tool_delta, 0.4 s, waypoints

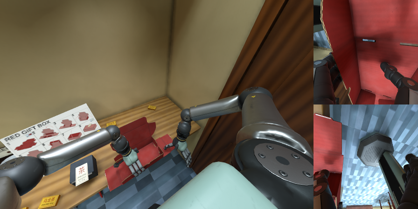R 131 727 317, -11 96 -27, 80 -7 -59, 126, tips 0 -88 137, 23 87 139, 0 87 138, -23 87 138. L -118 737 260, 32 93 -14, -44 28 85, 67, tips 0 42 144, 23 -44 146, 0 -43 147, -23 -43 147. Base. Camera 1549, 0 66 75, 100 0 0

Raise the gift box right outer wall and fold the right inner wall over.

R522564523530512504500t500500501i500500500m500500500r500500500 L501496510504500500502t500503501i500502500m500501500r500501500 B500500500
